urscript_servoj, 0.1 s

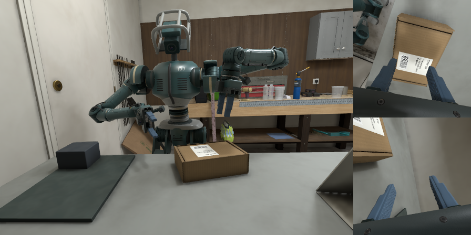R joints 45 37 -75 126 -13 -46 -18, 459 18 162, 77 61 -19, 20 6 98, 60. L joints 125 70 -118 119 -74 79 -19, 392 277 210, 8 -17 -98, 91 42 0, 54. Torso joints 427. Base. Camera 1068 265 331, -95 -24 -20, -24 97 -4
servoj([0.7818, 0.6539, -1.3100, 2.1915, -0.2305, -0.8013, -0.3122]) # right
rq_move(115) # right
servoj([2.1888, 1.2250, -2.0633, 2.0831, -1.2899, 1.3845, -0.3390]) # left
rq_move(130) # left
set_torso([0.427])
set_base([0.000, 0.000, 0.0000])

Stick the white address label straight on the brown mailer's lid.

servoj([0.7816, 0.6534, -1.3102, 2.1916, -0.2308, -0.8023, -0.3123]) # right
servoj([2.1890, 1.2268, -2.0616, 2.0803, -1.2886, 1.3886, -0.3437]) # left
rq_move(47) # left
set_base([0.000, 0.000, -0.0001])
